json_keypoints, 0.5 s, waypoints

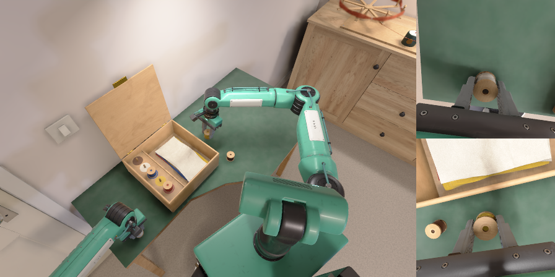R 598 -183 102, -4 17 -98, 98 20 0, 36. L 404 295 26, 1 0 -100, 25 -97 0, 36. Base. Camera 29 182 1019, 48 -31 -82, -57 -82 -2
{"right": {"points": [602.8, -203.9, 220.6, 570.6, -188.9, 102.6, 625.7, -177.8, 102.4]}, "left": {"points": [402.9, 295.3, 145.9, 410.6, 267.7, 26.0, 396.8, 322.1, 25.8]}, "base": [0.0, 0.0, 0.000]}

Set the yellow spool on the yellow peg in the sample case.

{"right": {"points": [586.8, -162.2, 267.4, 564.0, -137.9, 149.4, 614.0, -145.1, 149.0]}, "left": {"points": [402.8, 295.4, 146.2, 410.0, 270.4, 26.3, 397.5, 319.7, 26.0]}}
